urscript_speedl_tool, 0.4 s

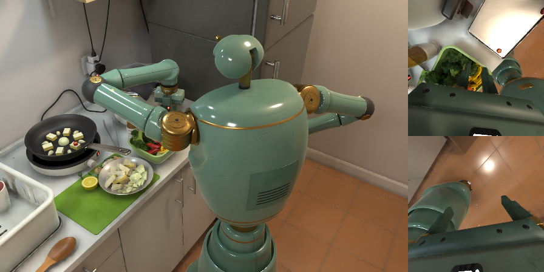R 391 1158 1252, 0 100 0, 91 0 41, 110. L -125 867 1243, -1 100 -1, 98 1 -20, 26. Base. Camera 1869, 1 61 79, 100 -1 0

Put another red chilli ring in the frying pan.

speedl(in_tool([0.000, 0.000, 0.000, 0.00, 0.00, 0.00]), a=5) # right
rq_move(0) # right
speedl(in_tool([0.066, 0.143, 0.132, 0.00, -0.01, 0.62]), a=5) # left
rq_move(196) # left
set_base([0.000, 0.000, 0.000])
